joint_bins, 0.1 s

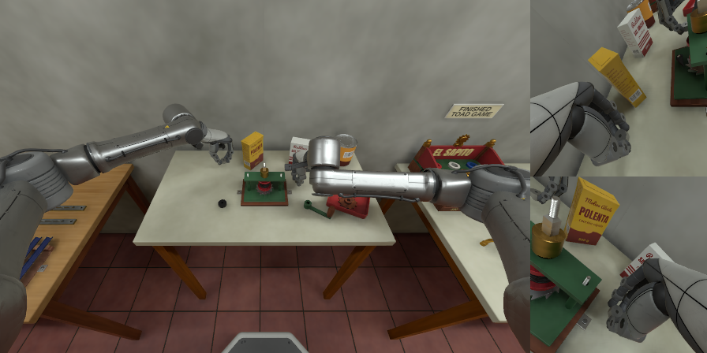R joints 58 49 -74 117 31 -74 81, 636 -117 809, 0 0 -100, 99 11 0, 13, tips 16 33 134, 26 61 136, 6 63 135, -11 47 60. L joints 61 49 -63 91 75 -49 2, 733 158 816, 0 0 -100, -63 78 0, 13, tips 16 -33 134, 26 -61 136, 6 -63 135, -11 -46 60. Torso joints 641. Base. Head 0 46. Camera 138 0 1341, 69 0 -72, 0 -100 0

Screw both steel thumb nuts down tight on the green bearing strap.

132 133 130 131 137 136 115 0 128 128 128 128 128 128 128 128 128 128 128 128 133 131 131 133 131 122 132 0 128 128 128 128 128 128 128 128 128 128 128 128 128 128 128 128 128 128
